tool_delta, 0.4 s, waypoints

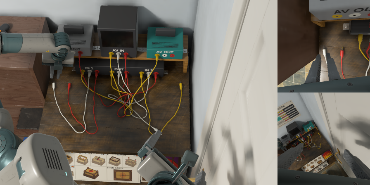R 81 850 391, 22 69 69, 73 36 -58, 128. L -396 1434 1061, -28 95 10, 96 27 12, 17. Base. Camera 1527, -1 83 56, 100 1 0

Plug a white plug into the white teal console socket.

R499500499500500500500 L490502576501500499500 B500500500
